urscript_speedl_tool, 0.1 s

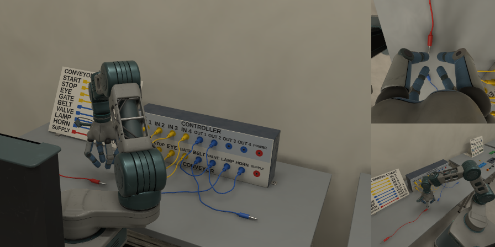R -254 733 1382, 4 100 -1, 88 -3 47, 33, tips 0 -26 157, 26 0 157, 0 26 157, -27 0 157. Base. Camera 1625, 2 38 92, 100 -5 0

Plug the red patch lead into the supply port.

speedl(in_tool([0.039, -0.082, 0.022, 0.08, 0.06, 0.35]), a=5)
rq_move(202)
set_thumb([0.000, 0.000, 0.000])
set_index([0.000, 0.000, 0.000])
set_middle([0.000, 0.000, 0.000])
set_ring([0.000, 0.000, 0.000])
set_base([0.000, 0.000, 0.00])
